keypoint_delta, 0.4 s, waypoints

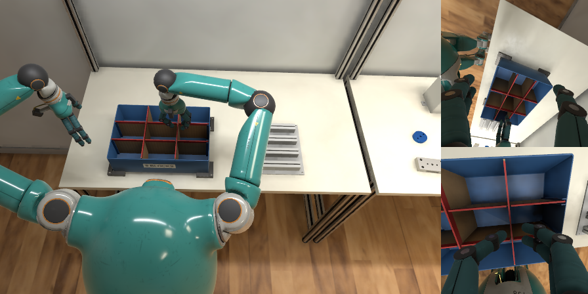R -119 993 686, 8 100 0, 100 -8 -2, 24, tips 0 -22 145, 12 20 146, -12 19 145. L -421 889 612, 20 98 7, -34 0 94, 126, tips 0 75 145, 12 -74 147, -12 -74 147. Base. Camera 1150, 3 86 51, 100 -4 0

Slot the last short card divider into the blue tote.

R554440469470502500529497499t500486500i500515501m500516501 L500501500 B500500500
